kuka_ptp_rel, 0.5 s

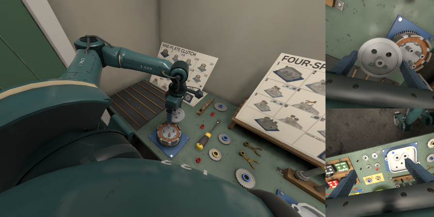R joints 119 -11 65 119 50 100 62, 191 -453 351, 0 0 -100, 0 100 0, 110. L joints 98 64 -105 123 -91 81 -17, 376 254 103, 0 0 -100, -97 -24 0, 97. Torso joints 409. Base. Head 44 46. Camera 87 56 493, 50 48 -72, 69 -72 0

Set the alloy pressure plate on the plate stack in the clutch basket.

R: PTP_REL {A1 -0.06, A2 0.00, A3 0.07, A4 0.03, A5 0.08, A6 -0.04, A7 0.02}
L: PTP_REL {A1 -1.52, A2 1.11, A3 0.19, A4 13.84, A5 -3.48, A6 0.58, A7 0.75}
L: GRIP(88.8)
